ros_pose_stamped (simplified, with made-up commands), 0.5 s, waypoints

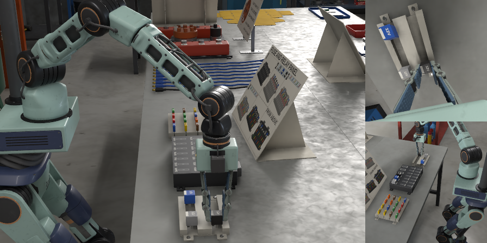R 496 -382 850, 0 0 -100, 100 -1 0, 27. Base. Camera 387 -1618 1558, 2 93 -36, 100 -4 -3
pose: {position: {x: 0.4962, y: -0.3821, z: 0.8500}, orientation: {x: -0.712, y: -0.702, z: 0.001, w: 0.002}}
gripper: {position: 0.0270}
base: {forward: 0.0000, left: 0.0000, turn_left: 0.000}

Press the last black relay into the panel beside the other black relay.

pose: {position: {x: 0.4970, y: -0.3810, z: 0.8912}, orientation: {x: -0.713, y: -0.701, z: 0.002, w: 0.003}}
gripper: {position: 0.0160}
base: {forward: -0.0002, left: -0.0003, turn_left: 0.000}
